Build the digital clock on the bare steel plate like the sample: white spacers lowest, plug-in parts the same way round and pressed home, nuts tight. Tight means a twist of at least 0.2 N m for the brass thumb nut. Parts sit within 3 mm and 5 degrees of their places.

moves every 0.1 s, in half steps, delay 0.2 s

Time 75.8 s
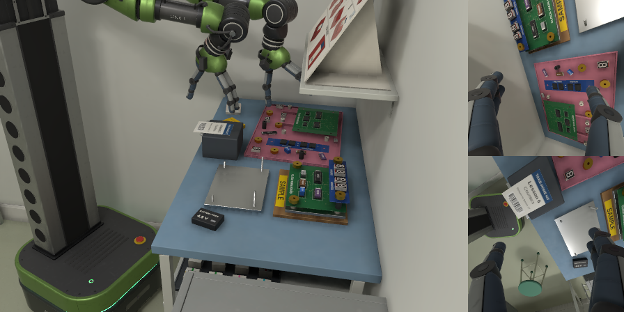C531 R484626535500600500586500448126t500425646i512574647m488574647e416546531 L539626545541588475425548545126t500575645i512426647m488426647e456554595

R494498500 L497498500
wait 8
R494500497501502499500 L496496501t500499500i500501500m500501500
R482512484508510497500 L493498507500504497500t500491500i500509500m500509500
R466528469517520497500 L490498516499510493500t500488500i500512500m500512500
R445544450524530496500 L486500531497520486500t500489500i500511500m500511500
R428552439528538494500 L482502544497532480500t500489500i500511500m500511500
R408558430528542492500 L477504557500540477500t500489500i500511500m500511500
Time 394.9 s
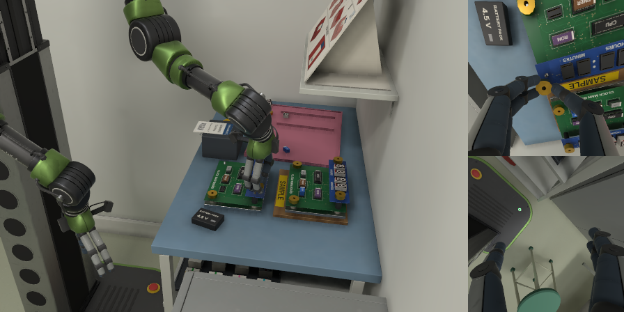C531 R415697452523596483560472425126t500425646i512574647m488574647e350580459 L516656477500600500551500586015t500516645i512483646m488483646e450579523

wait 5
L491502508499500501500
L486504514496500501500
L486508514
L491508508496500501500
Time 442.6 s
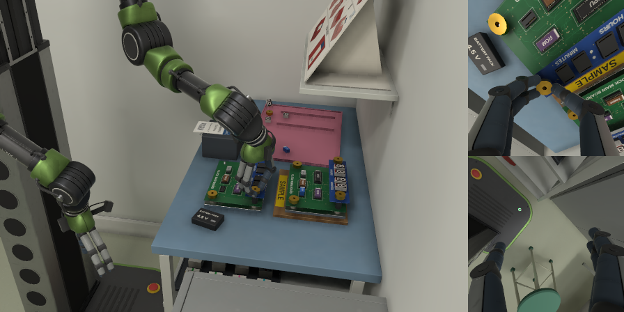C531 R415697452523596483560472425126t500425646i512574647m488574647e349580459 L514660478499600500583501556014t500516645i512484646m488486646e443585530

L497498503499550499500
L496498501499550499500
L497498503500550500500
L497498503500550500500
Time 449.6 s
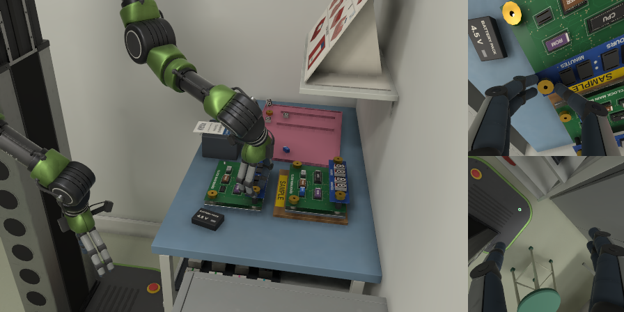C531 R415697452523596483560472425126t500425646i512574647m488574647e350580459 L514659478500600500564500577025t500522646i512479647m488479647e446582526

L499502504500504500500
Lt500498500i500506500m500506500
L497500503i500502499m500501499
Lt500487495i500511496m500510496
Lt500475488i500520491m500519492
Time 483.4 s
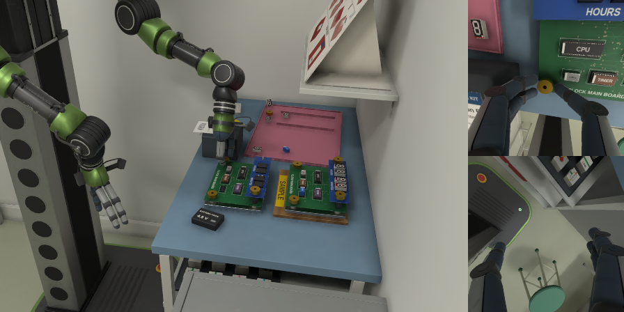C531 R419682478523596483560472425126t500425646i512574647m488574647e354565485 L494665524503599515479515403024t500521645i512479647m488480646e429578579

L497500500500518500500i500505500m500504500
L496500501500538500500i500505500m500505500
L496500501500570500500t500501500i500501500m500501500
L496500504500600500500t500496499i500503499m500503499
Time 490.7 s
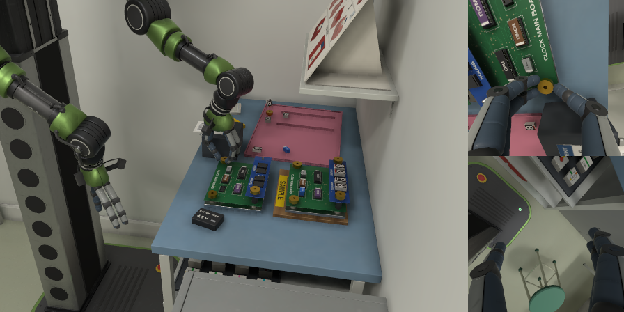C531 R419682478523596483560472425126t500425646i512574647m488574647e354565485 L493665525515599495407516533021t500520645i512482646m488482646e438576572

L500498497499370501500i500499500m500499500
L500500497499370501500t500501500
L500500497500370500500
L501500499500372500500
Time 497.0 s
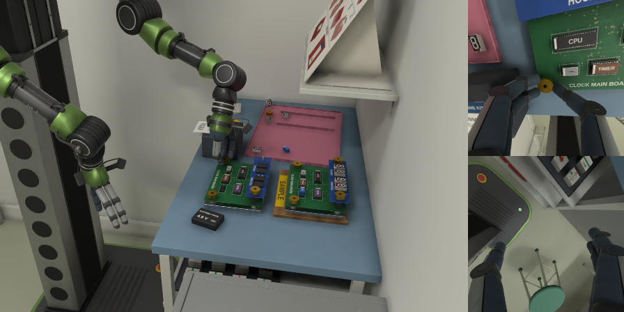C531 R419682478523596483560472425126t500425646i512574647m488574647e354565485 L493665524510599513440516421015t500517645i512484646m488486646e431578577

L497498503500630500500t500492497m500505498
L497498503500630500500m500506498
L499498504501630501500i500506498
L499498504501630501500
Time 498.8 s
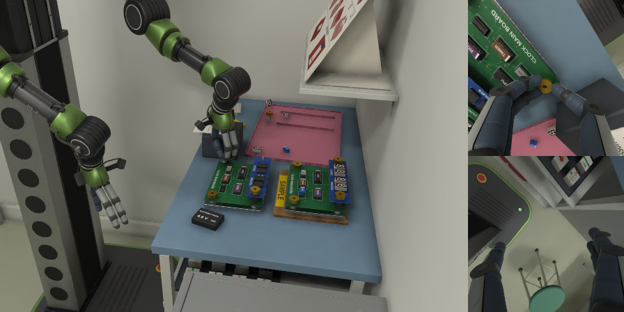C531 R419682478523596483560472425126t500425646i512574647m488574647e354565485 L493665525509599487444515582015t500518645i512485646m488486646e437576570

L496502499500426500500
L497500497500398500500
L497500497500380500500
L497498497500372500500
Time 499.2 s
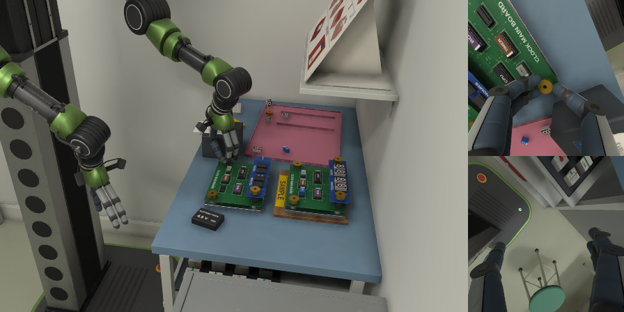C531 R419682478523596483560472425126t500425646i512574647m488574647e354565485 L493665525512599490425516564019t500519645i512483646m488483646e438576570

L497500497500370500500
L499500499500370500500
L500498497500370500500t500499500
L500498497499370501500
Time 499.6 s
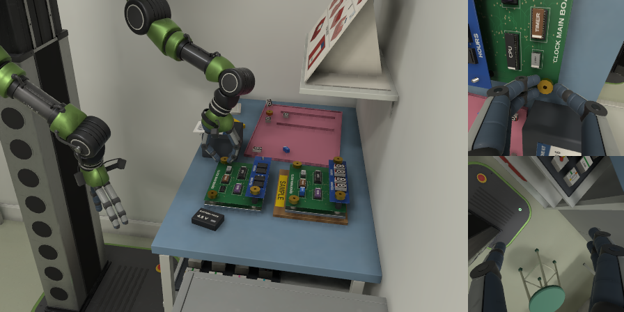C531 R419682478523596483560472425126t500425646i512574647m488574647e354565485 L493665524516599503402516488020t500520645i512482646m488483646e437576573

L500498497499370501500
L501500499499372499500
L501500499499382499500
L501500499499400499500
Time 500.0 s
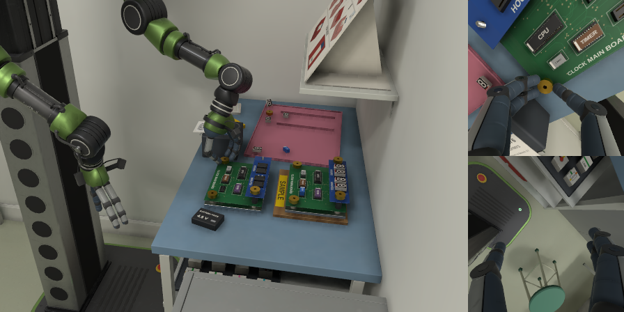C531 R419682478523596483560472425126t500425646i512574647m488574647e354565485 L493665524510599512431516430019t500519645i512482646m488483646e433578576

L500498500499434501500t500499499
L500498500500466500500
hold
hold
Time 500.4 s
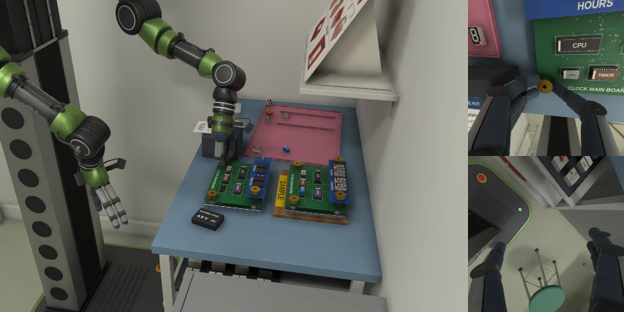C531 R419682478523596483560472425126t500425646i512574647m488574647e354565485 L494665524503599515477515404019t500519645i512482646m488483646e429578579

hold
L499500501500502500500t500499501i500503500m500502500
L499500501500506500500t500498501i500504500m500503500
L499500501499518499500i500504500m500503501
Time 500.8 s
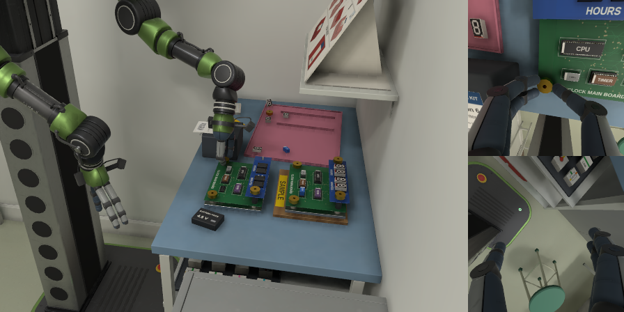C531 R419682478523596483560472425126t500425646i512574647m488574647e354565485 L494665524503599516479516404018t500518645i512483646m488483646e429578579

L497500503499538499500t500501500i500501500m500499500
L497500503499570499500t500497499i500503499m500502499
L496500504500600500500t500492497i500506498m500505498
L497500503500620500500t500490496i500507497m500506498
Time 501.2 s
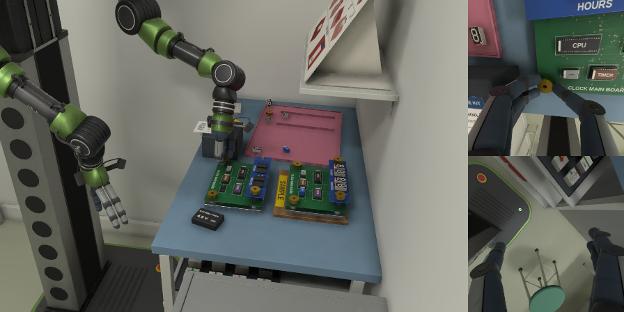C531 R419682478523596483560472425126t500425646i512574647m488574647e354565485 L493665524507599514461516409017t500519645i512484647m488484646e430578578

L497500503500628500500
L496500504501630501500t500490496i500507497
L499500504501630501500i500507498m500505499
L499500504501630501500t500491497
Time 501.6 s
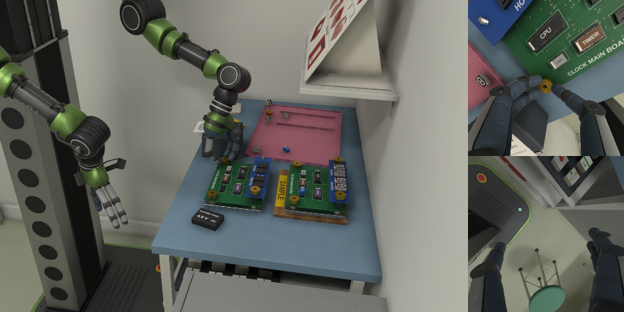C531 R419682478523596483560472425126t500425646i512574647m488574647e354565485 L493665524515599506411516457014t500517644i512486646m488486646e434577575

L500500506500630503500
L501500504501630501500
L501500504501628501500
L501500504501618501500
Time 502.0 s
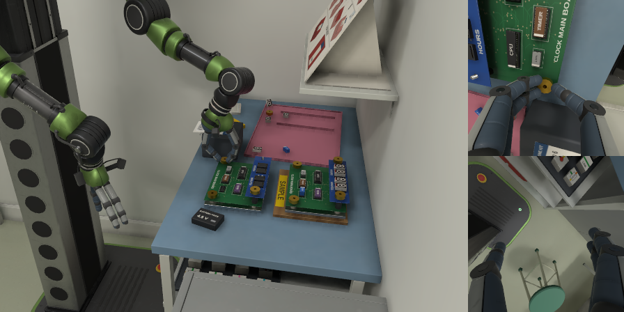C531 R419682478523596483560472425126t500425646i512574647m488574647e354565485 L493665525514599493409516539014t500517644i512486646m488486646e438576572

L501500504501600501500
L501500501500566500500
L500500500500534500500t500493498i500505499m500504499
hold
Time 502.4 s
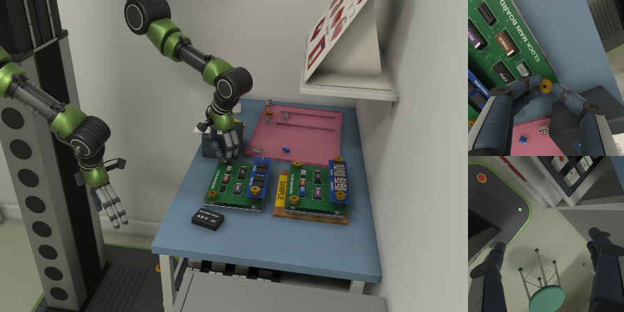C531 R419682478523596483560472425126t500425646i512574647m488574647e354565485 L493665525509599487440515578014t500517644i512486646m488486646e438576570

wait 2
Lt500495498i500503499m500502499
Lt500498500i500501500m500501500
L497500500501484499500t500501500i500499500m500499500
L497500500501462499500t500502500i500498500m500498500
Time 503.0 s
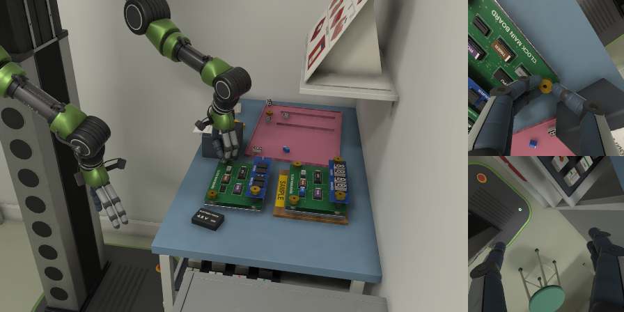C531 R419682478523596483560472425126t500425646i512574647m488574647e354565485 L493665525508599487444515581015t500518645i512485647m488485646e437576570

L496500499501426499500t500503500i500496500m500496500
L497500497500398500500i500497500m500497500
L497500497500380500500t500501500
L497500497500372500500i500497500m500498500
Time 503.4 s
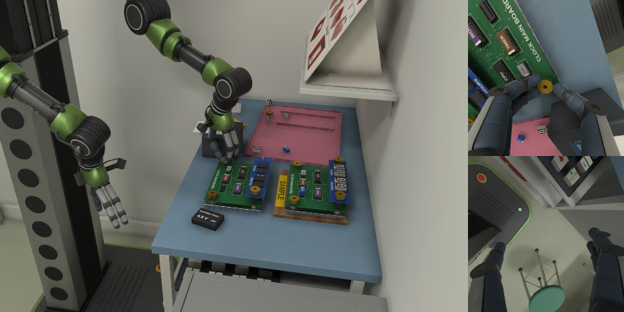C531 R419682478523596483560472425126t500425646i512574647m488574647e354565485 L493665525514599493415516550021t500521645i512482647m488482646e438576570

L497500497500370500500i500498500
L499500499500370500500
L500498497500370500500t500501500
L500498497500370500500m500499500
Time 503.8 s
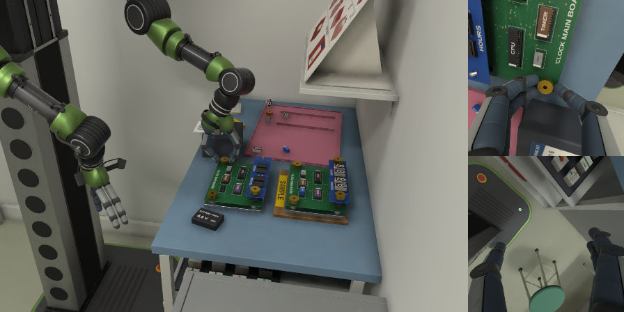C531 R419682478523596483560472425126t500425646i512574647m488574647e354565485 L493665524516599503402516487023t500521645i512480647m488481646e437576573

L500498497497370500500
L501498499497372500500
L501500499497382500500
L501500499500400500500
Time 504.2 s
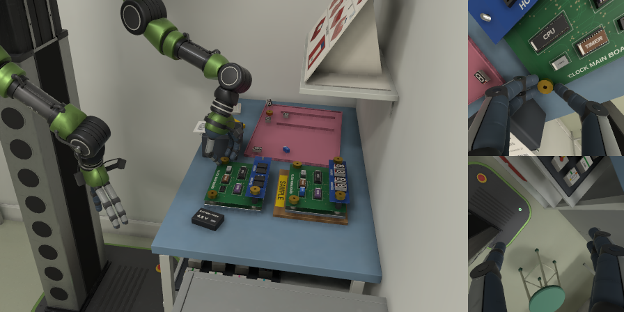C531 R419682478523596483560472425126t500425646i512574647m488574647e354565485 L494665524509599513438516423024t500522645i512480647m488480646e433578577

L500500500500434500500
hold
hold
hold
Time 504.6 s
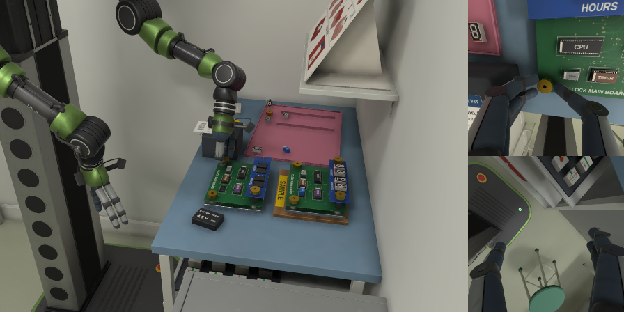C531 R419682478523596483560472425126t500425646i512574647m488574647e354565485 L494665524502599515479515403025t500522645i512480647m488480646e430578579

hold
Lt500496500i500505500m500504500
L499498501500504500500
L499498501500518497500t500496500i500505500m500504500
L499500501500538497500t500496500i500502500m500504500
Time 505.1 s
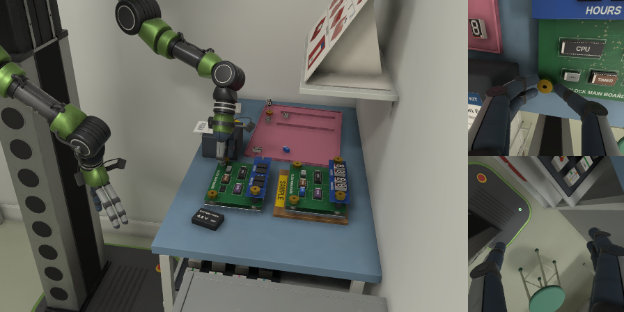C531 R419682478523596483560472425126t500425646i512574647m488574647e354565485 L494665524503599515478516404019t500519645i512483647m488482646e429578579

L496500501500570497500t500501500i500500499m500504500
L494500503500600500500t500496499i500503499m500501500
L496500504500620500500t500492497i500507498m500504498
L497500503499628501500t500488496i500510497m500506498
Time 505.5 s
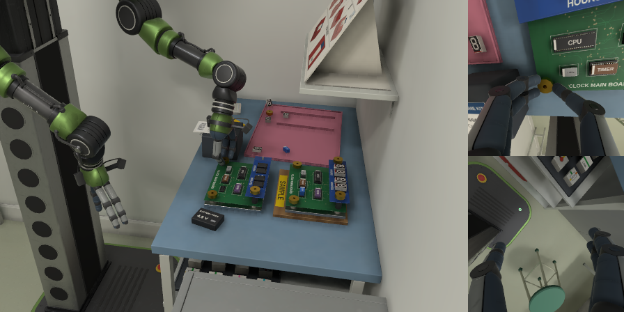C531 R419682478523596483560472425126t500425646i512574647m488574647e354565485 L493665524510599513440516421017t500518646i512483647m488484647e431578578

L499500504500628503500m500505498
L497500506501630501500m500505498
L500500506501630501500t500490496
L500500506500630500500
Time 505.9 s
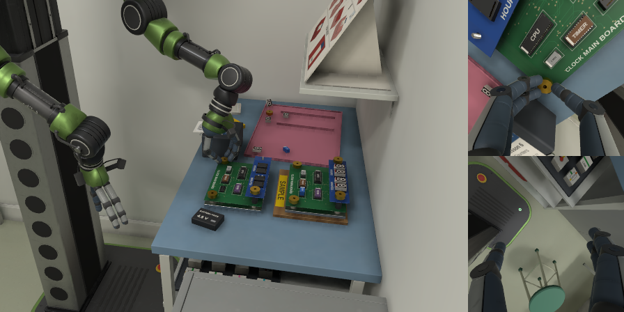C531 R419682478523596483560472425126t500425646i512574647m488574647e354565485 L493665525516599502403516484013t500517645i512486646m488486645e436577574

L500500506501630501500
L503500506501628501500
L503500503501616501500
L503500503501600501500t500492497i500506498m500503499
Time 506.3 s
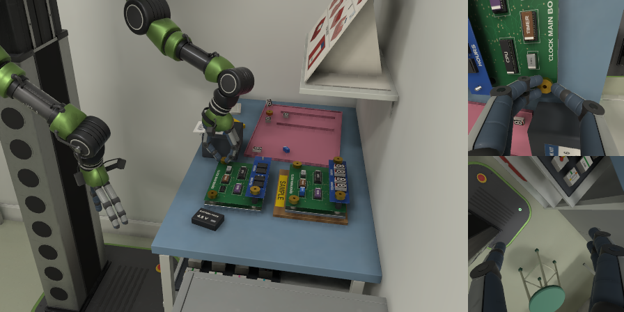C531 R419682478523596483560472425126t500425646i512574647m488574647e354565485 L493665525514599492413516547013t500516645i512487646m488486645e438576571

L501500501500566500500t500494498i500504499m500502500
Lt500495499i500503500m500500501
hold
hold
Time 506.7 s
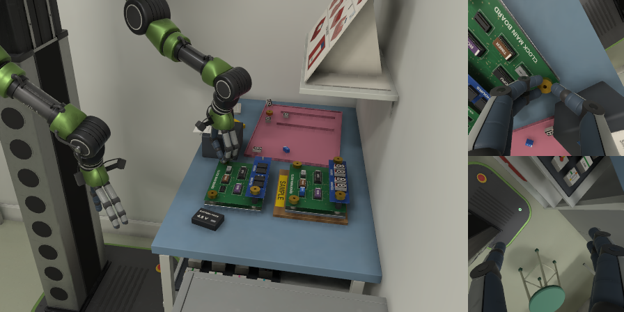C531 R419682478523596483560472425126t500425646i512574647m488574647e354565485 L493665525508599487443516580014t500517645i512486646m488486646e437576570

hold
L500502500500502500500t500496498i500502499
L500502500500500500500t500499500i500501500
L500500500501484499500t500501500i500499500m500499500
L499500499501460499500t500502500i500498500m500497500
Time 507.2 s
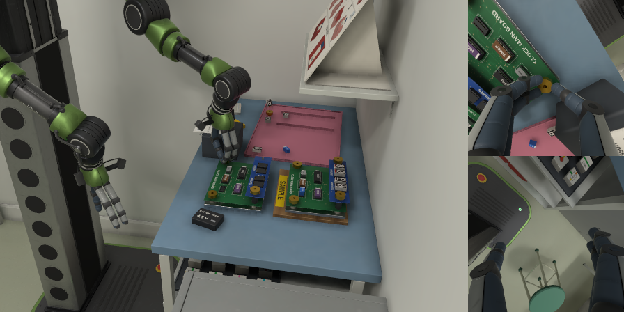C531 R419682478523596483560472425126t500425646i512574647m488574647e354565485 L493665525508599487444516581015t500518646i512486647m488486646e437576570

L497502497501426499500t500503500i500496500m500496500
L497502497500398500500t500503500i500495500m500496500
L497500497500380500500
L497498497500372500500
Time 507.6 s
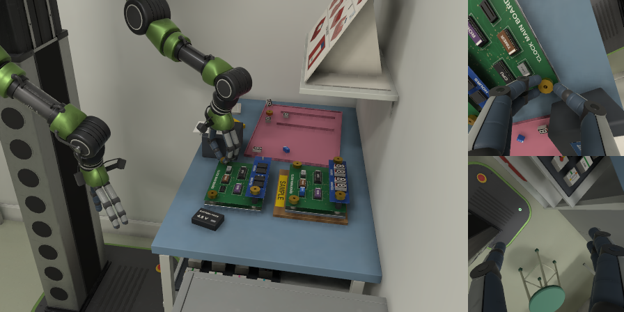C531 R419682478523596483560472425126t500425646i512574647m488574647e354565485 L493665525513599491420516557021t500521646i512483647m488482646e438576570

L497498497499370501500i500498500m500499500
L499500499499370501500m500499500
L499498499499370501500
L500500497500370500500
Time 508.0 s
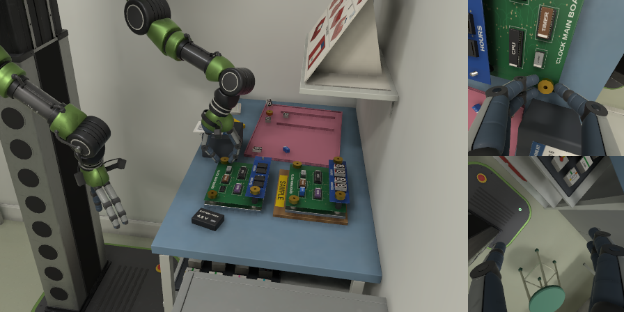C531 R419682478523596483560472425126t500425646i512574647m488574647e354565485 L493665524515599504404516478024t500522646i512480647m488481646e437576573

L500500497500370500500
L501498499500372500500
L500498500497384500500
L500498500497400500500m500499501
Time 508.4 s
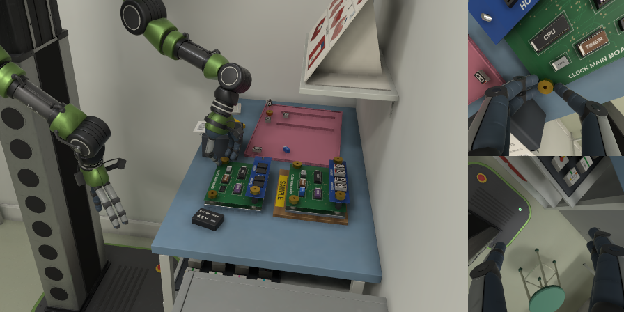C531 R419682478523596483560472425126t500425646i512574647m488574647e354565485 L494665524508599514445516418025t500522646i512480647m488480646e433578576

L500500500499434499500
hold
hold
hold
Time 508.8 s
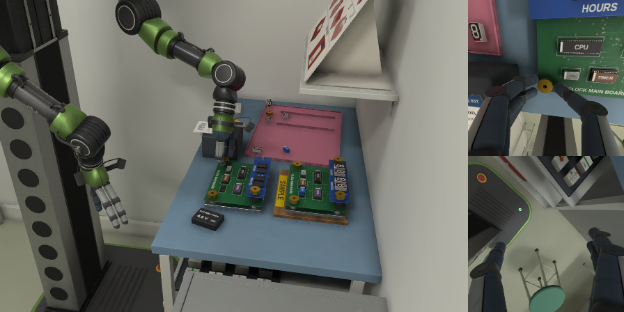C531 R419682478523596483560472425126t500425646i512574647m488574647e354565485 L494665524503599515479515404025t500522646i512480647m488479647e429578579

hold
L499500501500502500500t500495500i500504500m500505500
L499500501500506500500t500494500i500505500m500506500
L497498500500518500500t500494500i500505500m500506500
L497498500500536500500t500499500i500505500m500506500
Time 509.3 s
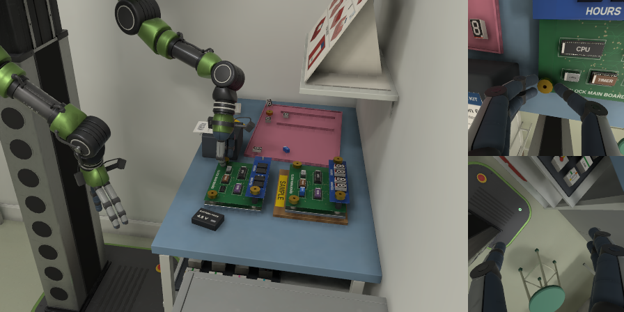C531 R419682478523596483560472425126t500425646i512574647m488574647e354565485 L494665524503599515479516404021t500519646i512481647m488481647e429578579

L496500501500570500500t500498499i500501500m500502499
L496500504500600500500t500494498i500503499m500505498
L497500503500620500500t500489496i500506497m500507497
L497500503500628500500t500487495i500508497m500509497
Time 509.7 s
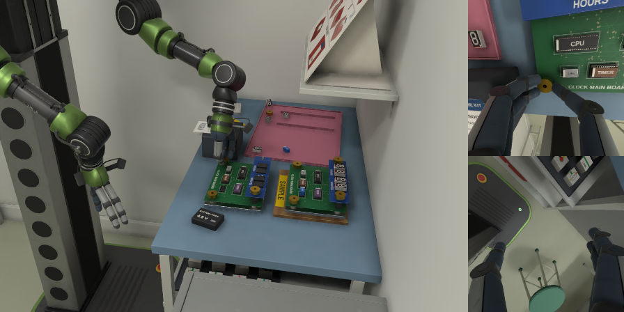C531 R419682478523596483560472425126t500425646i512574647m488574647e354565485 L493665524507599514455516412017t500518646i512484647m488484647e431578578

L499500504501630501500
L499498504501630501500
L500498506501630501500t500489496m500508497
L501498504501630501500
